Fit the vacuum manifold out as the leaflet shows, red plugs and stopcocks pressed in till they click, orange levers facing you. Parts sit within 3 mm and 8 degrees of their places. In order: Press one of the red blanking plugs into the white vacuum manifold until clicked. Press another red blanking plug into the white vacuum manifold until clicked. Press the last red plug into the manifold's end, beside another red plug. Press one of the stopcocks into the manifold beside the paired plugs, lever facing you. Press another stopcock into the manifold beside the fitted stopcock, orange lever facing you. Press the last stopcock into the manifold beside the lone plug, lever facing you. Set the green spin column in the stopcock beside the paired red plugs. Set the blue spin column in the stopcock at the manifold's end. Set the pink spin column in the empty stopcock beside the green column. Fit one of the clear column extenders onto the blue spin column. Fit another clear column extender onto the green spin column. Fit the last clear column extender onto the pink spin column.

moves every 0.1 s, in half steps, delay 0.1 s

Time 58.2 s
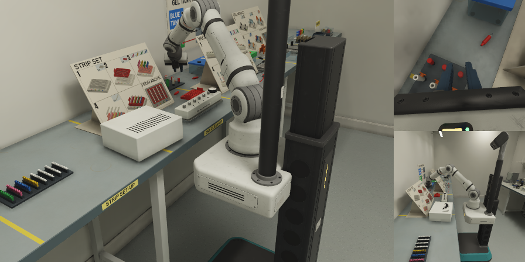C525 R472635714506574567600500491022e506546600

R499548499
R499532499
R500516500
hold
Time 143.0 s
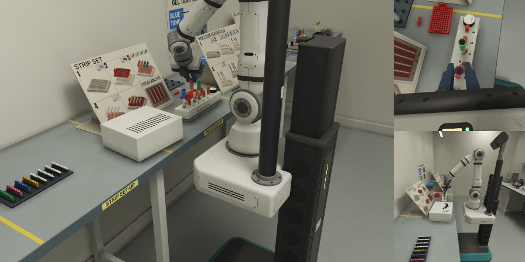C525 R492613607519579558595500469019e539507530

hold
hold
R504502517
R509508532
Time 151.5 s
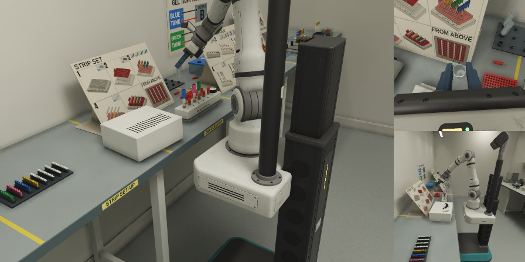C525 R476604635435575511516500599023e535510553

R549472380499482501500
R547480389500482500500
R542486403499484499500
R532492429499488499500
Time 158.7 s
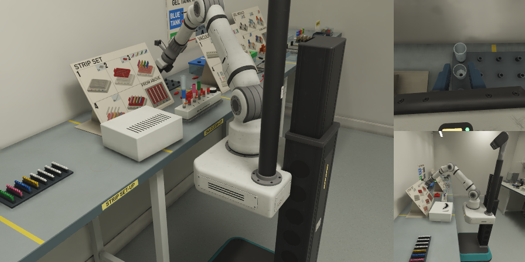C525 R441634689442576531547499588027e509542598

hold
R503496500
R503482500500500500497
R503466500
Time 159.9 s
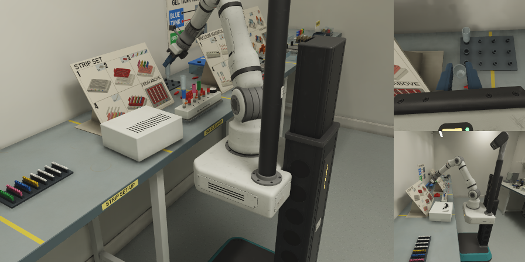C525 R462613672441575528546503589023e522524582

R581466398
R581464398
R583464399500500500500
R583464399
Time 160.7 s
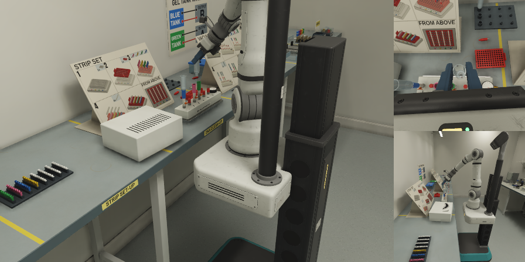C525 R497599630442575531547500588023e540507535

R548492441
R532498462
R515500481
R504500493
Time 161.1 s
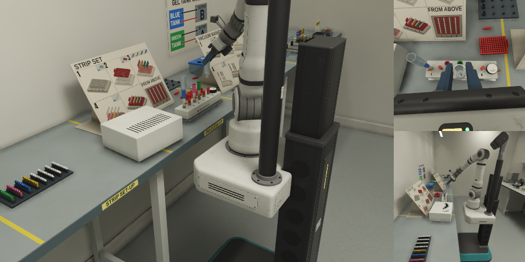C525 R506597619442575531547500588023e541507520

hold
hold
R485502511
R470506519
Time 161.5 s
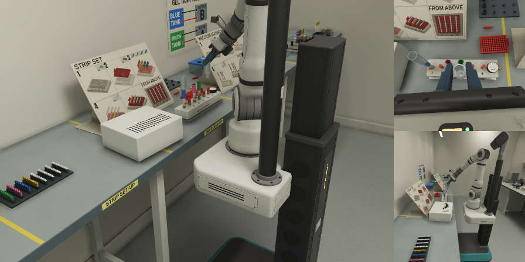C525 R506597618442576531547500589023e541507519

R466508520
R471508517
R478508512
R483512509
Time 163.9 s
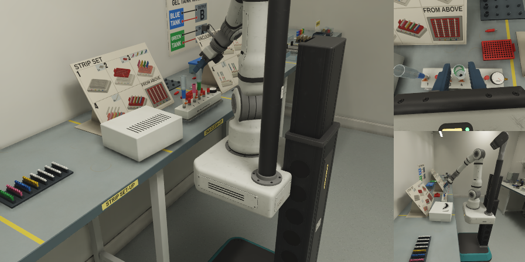C525 R497605624442575531547500588032e541507530

R493472510
R478488531499498499500
R460504553
R445520577497498500500
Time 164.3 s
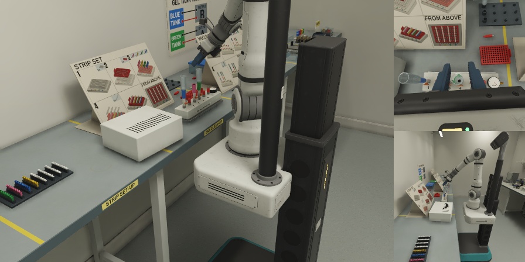C525 R494600628442576530546500589032e541507530

R433528593497498500500
R426530600499498499500
R425530604500498500500
R425532604501496501500
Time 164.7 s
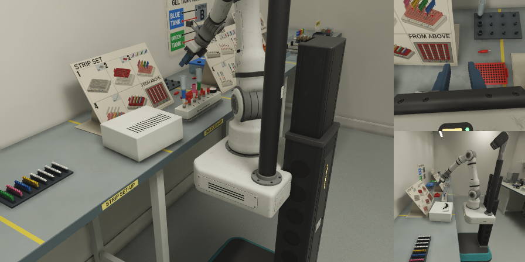C525 R479606647442577528545501589032e535510552

R425532604
R423532603499498501500
R423532603496500504500
R420534600
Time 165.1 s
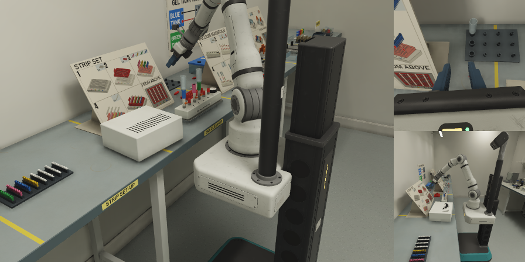C525 R462613669441577525543503590032e525520575

R416536596500502503500
R415532582503504500500
R417530568506506500500
R432522546508508500500
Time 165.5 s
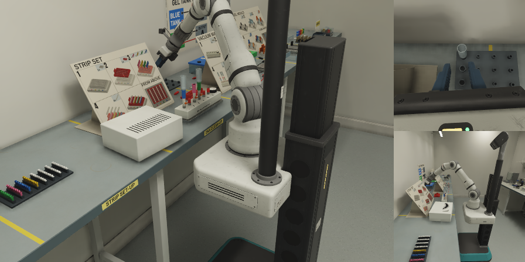C525 R444621688441576526544504590032e515535593

R452514529
R475504515506504500500
R492502506
hold
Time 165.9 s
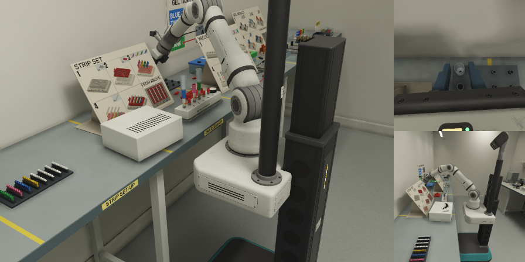C525 R435624693442575531547500588032e508543598

hold
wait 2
R492506503
R485518505
R485534505
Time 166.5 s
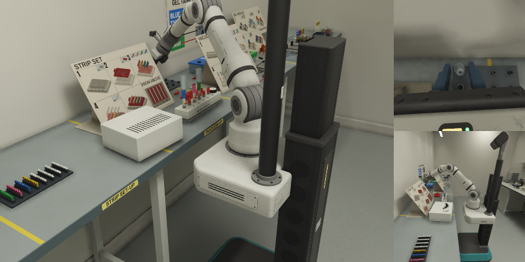C525 R435624694442575531547500588032e507543598

R492540503
R496536502
R500526500
R500514500
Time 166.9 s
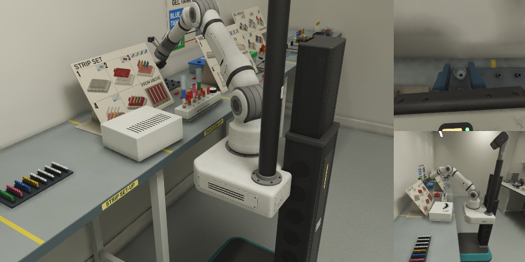C525 R433632694442575531547500588032e505548601

hold
hold
hold
R500498500500498500489
hold
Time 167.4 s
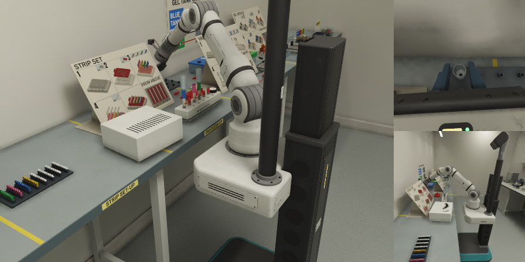C525 R432634694442575531547500588032e505548601

hold
hold
R501490499
R501474499
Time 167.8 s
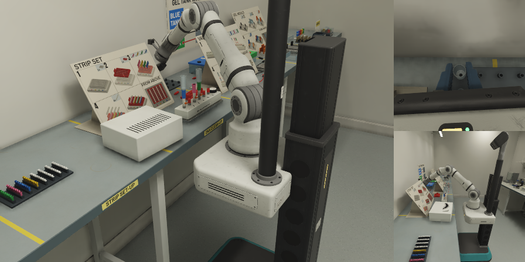C525 R432633694442575531547500588023e505549601

R507458498499502501497
R517452496
R537452485494504503500
R565450470490510508500
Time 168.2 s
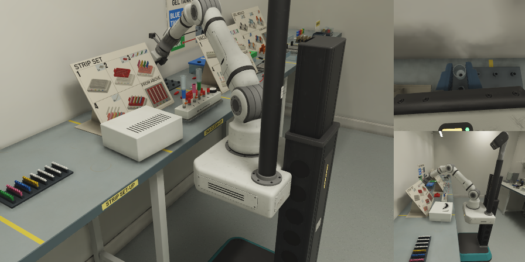C525 R435625694442575531548501588023e507545599

R584450449492516509500
R590454430498522509500
R580460414505530507500
R573468401509538502500
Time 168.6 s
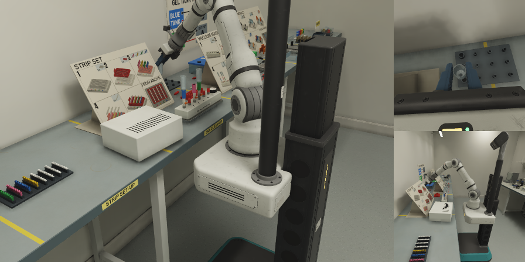C525 R452615682441572536559508580023e517530588

R565474392511542497500
R561476388511546497500
R559476386507548498500
R559476384504550498500
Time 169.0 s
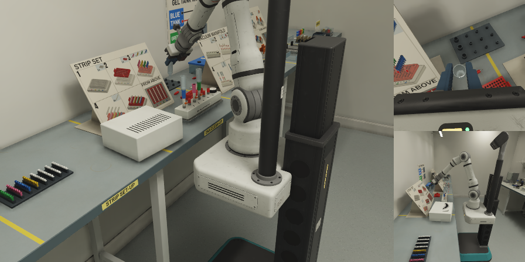C525 R467609660457569558581502558023e525514562

R555476382501550499500
R553478381499550499500
R553478381494548497500
R553476381493548499500
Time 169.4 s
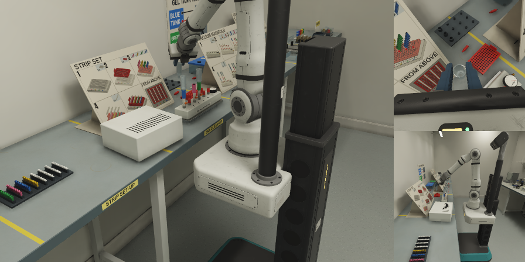C525 R479603634481569570597502525023e535507537

R552478385491546498500
R548480396490540496500
R539486414489532498500
R528492439491522498500
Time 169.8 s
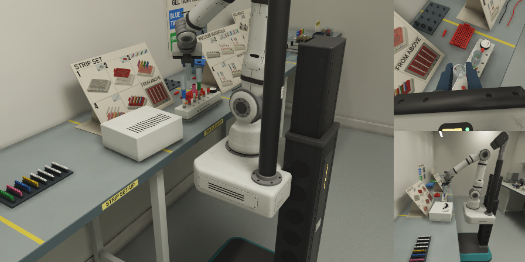C525 R489598611503573568600501495023e549507522

R515496465494514497500
R504498487
hold
hold
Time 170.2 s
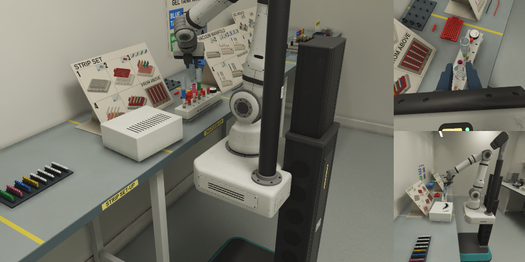C525 R492597604509575565599500486023e554508520

R502502518
R505506537
R505508539
R503508532
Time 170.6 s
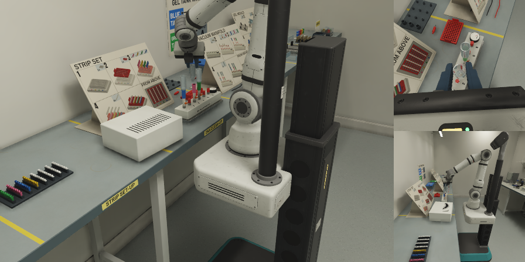C525 R493598609509575565599500486023e552508520

R503508524
R502510518
R501510511
R500510506
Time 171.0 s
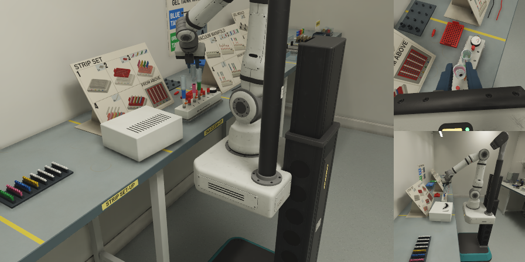C525 R493600614509575565599500486023e548507523

R500512503
R500512500
R500514500
R501514499
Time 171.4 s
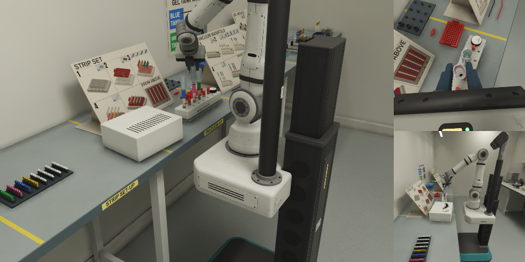C525 R493603615509575565599500486023e546507524

R500514500
R500514500
R500510500
R500506500
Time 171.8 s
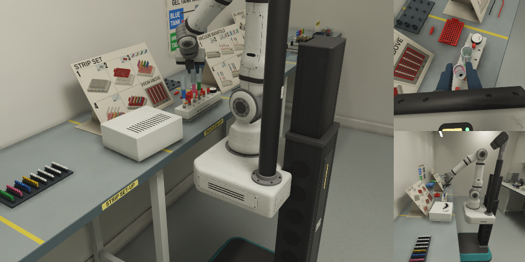C525 R493606615509575565599500486023e544507526

hold
R500502500
hold
hold
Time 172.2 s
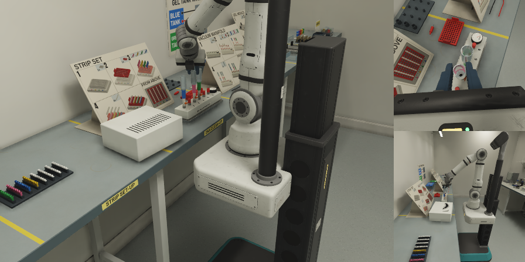C525 R493607615509575565599500486023e544507526

R500500500500500500532
hold
hold
hold
hold
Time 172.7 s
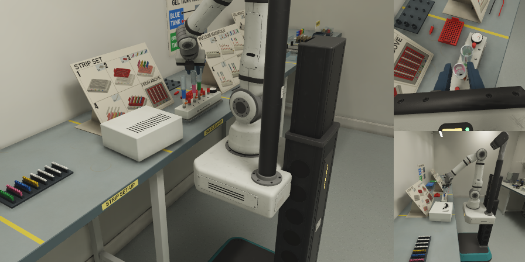C525 R493607615509575565599500486033e544507526

hold
hold
hold
R500498500
R500486500
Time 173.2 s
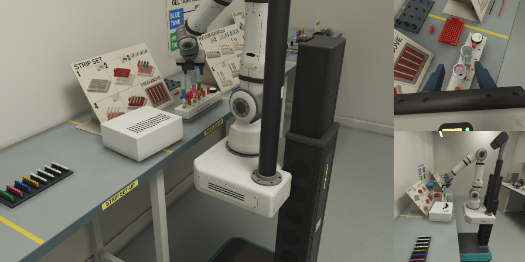C525 R493607615509575565599500486055e544507526

R500472500
R498458493
R495448485
R486438471
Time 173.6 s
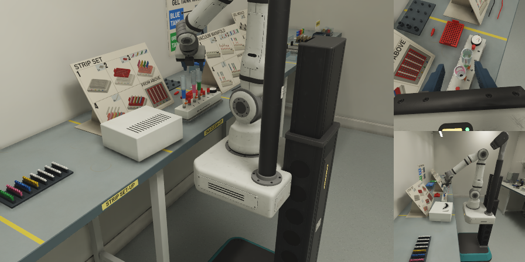C525 R493601614509575565599500486055e547507524

R479430457
R477430447
R477434447
R482448460
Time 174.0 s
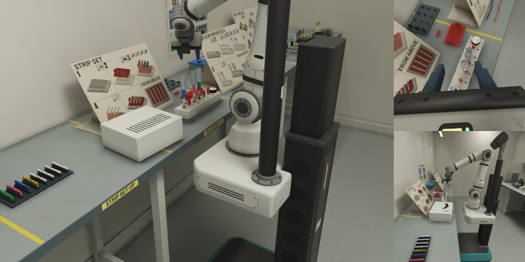C525 R490587605509575565599500486055e556508518

R487466472
R494484486
hold
hold
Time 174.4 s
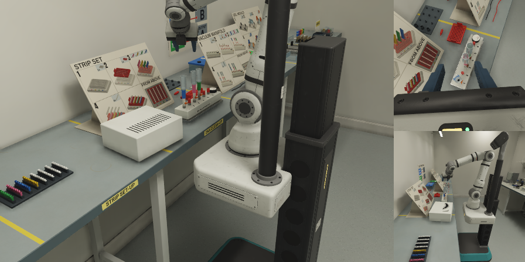C525 R487579599509575565599500486055e560509518

R500500500
hold
hold
hold
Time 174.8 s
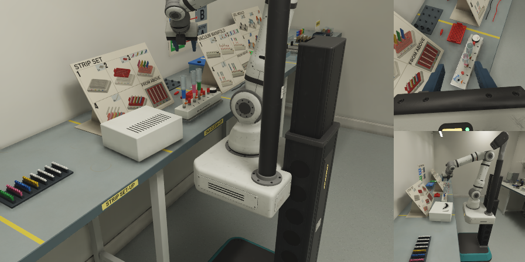C525 R487579599509576565599500486055e560509518

hold
hold
hold
hold
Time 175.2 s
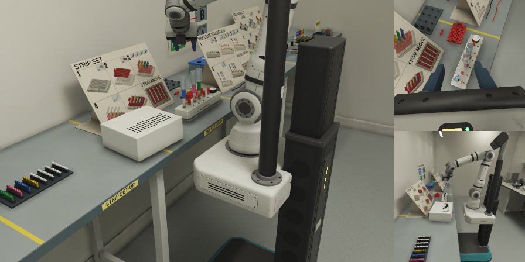C525 R487579599509576565599500486055e560509518

done
